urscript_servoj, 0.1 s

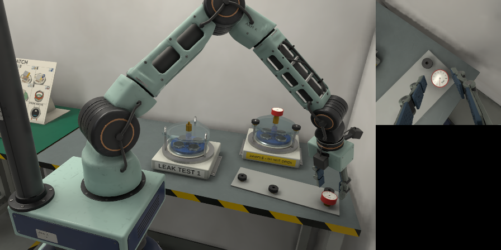R joints 40 46 -36 99 67 37 -77, 330 -538 926, 31 -25 -92, -63 -78 0, 58. Torso joints 393. Base. Camera -475 -323 1437, 87 25 -41, 29 -96 3
servoj([0.6903, 0.7969, -0.6245, 1.7256, 1.1735, 0.6422, -1.3452])
rq_move(147)
set_torso([0.393])
set_base([0.000, 0.000, 0.0000])

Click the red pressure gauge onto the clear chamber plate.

servoj([0.7107, 0.8221, -0.5924, 1.7290, 1.2112, 0.6107, -1.3805])
set_base([0.000, 0.000, 0.0001])
